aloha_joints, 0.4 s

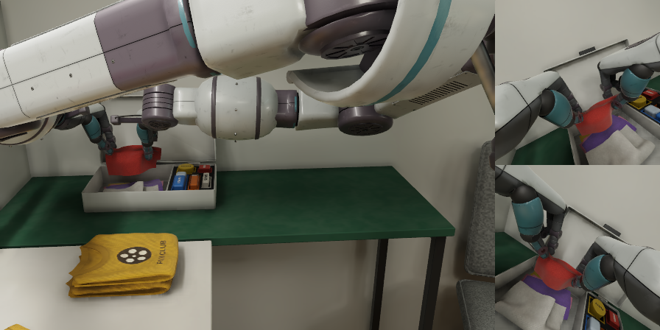R joints 76 -1 -74 69 -2 -78 84, 863 207 114, 37 -2 -93, 91 -22 36, 0, tips 21 49 154, 25 68 156, 9 56 78. L joints 83 47 -77 62 132 -33 -49, 905 299 129, 16 -42 -89, -80 47 -37, 0, tips 21 -49 154, 25 -67 156, 9 -55 84. Torso joints 516. Base. Camera -345 500 519, 84 -41 -35, -44 -90 -1
[1.441, 0.821, -1.341, 1.086, 2.306, -0.577, -0.851, 0.00, 0.021, -0.049, 0.154, 0.025, -0.067, 0.156, 0.009, -0.055, 0.084, 1.326, -0.017, -1.292, 1.196, -0.043, -1.360, 1.466, 0.00, 0.021, 0.049, 0.154, 0.025, 0.068, 0.156, 0.009, 0.056, 0.078, 0.516, 0.000, 0.000, 0.000]

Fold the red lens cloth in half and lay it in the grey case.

[1.404, 0.829, -1.321, 1.096, 2.314, -0.566, -0.880, 0.00, 0.022, -0.055, 0.152, 0.026, -0.058, 0.153, 0.009, -0.055, 0.084, 1.316, -0.017, -1.318, 1.194, -0.051, -1.355, 1.496, 0.00, 0.022, 0.061, 0.151, 0.027, 0.056, 0.152, 0.009, 0.055, 0.079, 0.516, 0.000, 0.000, 0.000]
